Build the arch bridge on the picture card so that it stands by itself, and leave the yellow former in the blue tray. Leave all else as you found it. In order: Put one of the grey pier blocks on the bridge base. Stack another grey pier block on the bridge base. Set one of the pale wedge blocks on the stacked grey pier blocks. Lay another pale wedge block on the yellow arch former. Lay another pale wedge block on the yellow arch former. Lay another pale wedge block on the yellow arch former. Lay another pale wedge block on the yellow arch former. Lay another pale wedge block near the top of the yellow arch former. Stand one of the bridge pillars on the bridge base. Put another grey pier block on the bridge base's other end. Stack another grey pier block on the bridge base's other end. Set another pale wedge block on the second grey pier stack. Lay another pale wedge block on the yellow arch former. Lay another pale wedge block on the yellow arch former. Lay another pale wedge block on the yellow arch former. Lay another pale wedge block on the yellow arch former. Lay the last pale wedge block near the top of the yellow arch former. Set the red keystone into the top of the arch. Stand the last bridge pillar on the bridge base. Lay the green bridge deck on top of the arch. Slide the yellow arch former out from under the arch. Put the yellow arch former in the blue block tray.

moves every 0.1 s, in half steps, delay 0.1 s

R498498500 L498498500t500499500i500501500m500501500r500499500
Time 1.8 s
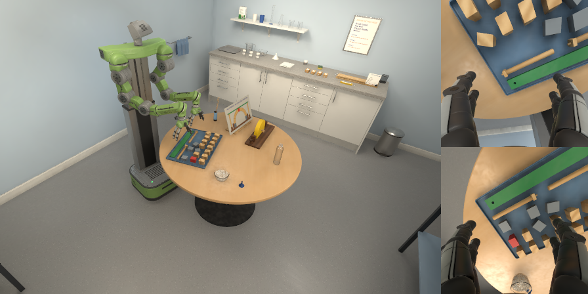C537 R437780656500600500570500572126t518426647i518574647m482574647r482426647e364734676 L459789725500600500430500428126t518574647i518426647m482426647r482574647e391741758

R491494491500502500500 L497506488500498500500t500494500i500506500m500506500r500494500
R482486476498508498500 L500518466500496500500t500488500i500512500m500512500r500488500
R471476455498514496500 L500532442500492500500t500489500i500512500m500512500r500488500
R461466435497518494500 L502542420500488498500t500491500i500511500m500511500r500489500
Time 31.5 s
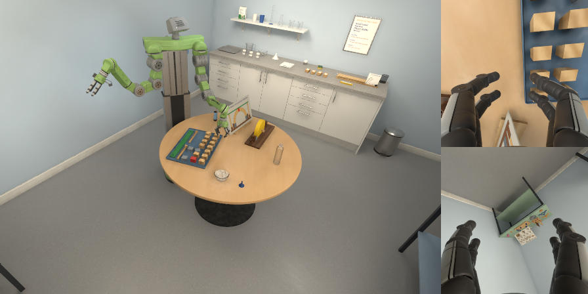C537 R268703670448571453533466412126t518426647i518574647m482574647r482426647e336721730 L518800693500600499408500540050t518533646i518467646m482467647r482534646e483740762

B502495501
B506490502
B512479503
L494498495 B517469503
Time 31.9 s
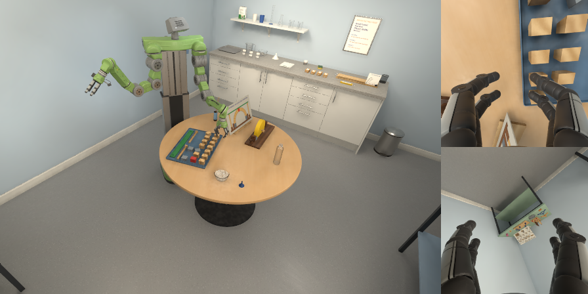C537 R268702667447570452533465412126t518426647i518574647m482574647r482426647e333721727 L517800691499600499408500539050t518533646i518467646m482467647r482534646e480740759

B522460504
B527453505
B530447506
B531444506
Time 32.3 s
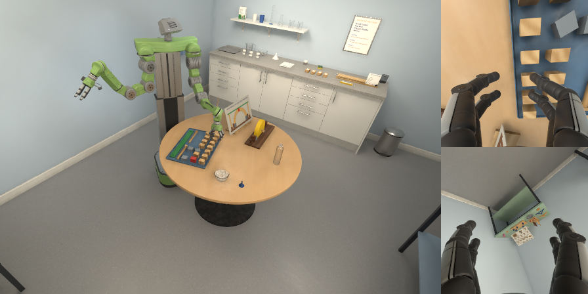C537 R255703648449571452534465413126t518426647i518574647m482574647r482426647e322721712 L505800675500600499408500538050t518533646i518467646m482467647r482534646e469740746

B531443507
B531445507
B530447506
B528451505
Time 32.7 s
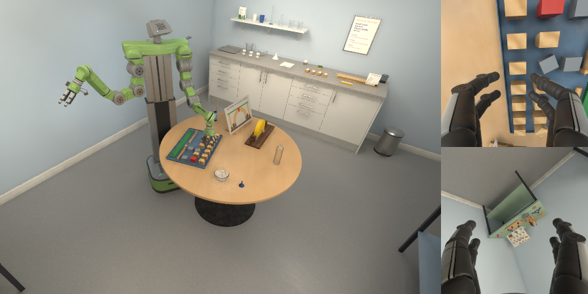C537 R241703624450571451536466413126t518426647i518574647m482574647r482426647e307721689 L490800656500600499407500536050t518533646i518467646m482467647r482534646e453740726

B524457505
B520465504
B515474503
B509484502
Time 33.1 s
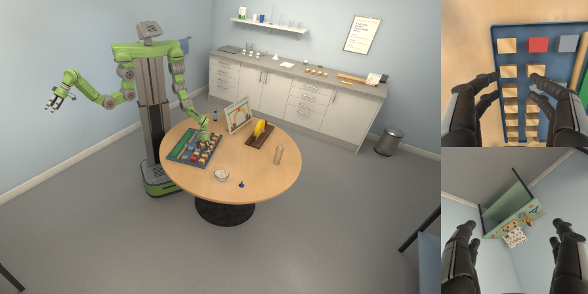C537 R231704605450571451537466414126t518426647i518574647m482574647r482426647e296721671 L479800641500600500406500535050t518533646i518467646m482467647r482534646e441740710

B503494501
hold
hold
hold
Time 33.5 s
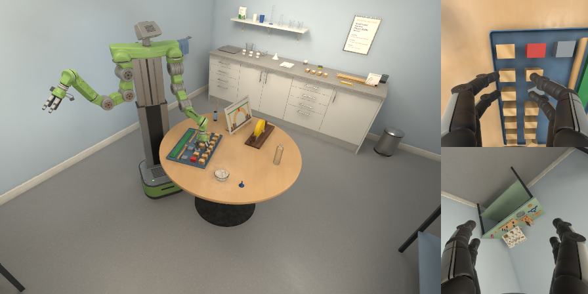C537 R230703604450571450537465414126t518426647i518574647m482574647r482426647e293721667 L478800640500600499406500535050t518533646i518467646m482467647r482534646e438740706

hold
hold
hold
hold
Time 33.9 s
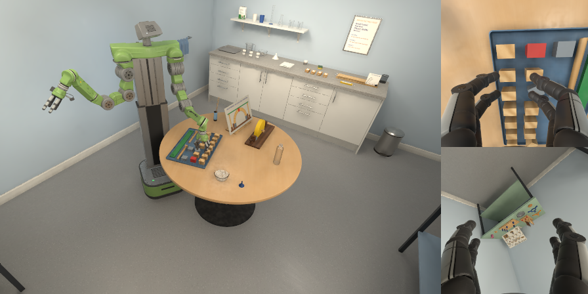C537 R230703603450571450537466414126t518426647i518574647m482574647r482426647e293721667 L478800639500600499406500535050t518533646i518467646m482467647r482534646e438740706

hold
hold
L498500502
L482506500
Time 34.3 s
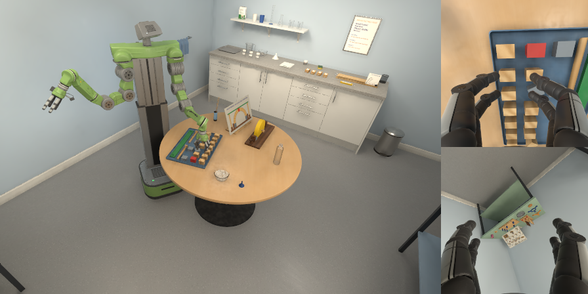C537 R230703604450571450537465414126t518426647i518574647m482574647r482426647e293721667 L478800640500600499406500535050t518533646i518467646m482467647r482534646e438740706

L462512500500498500500
L440518500
L424522498500496500500
L412526497500496500500
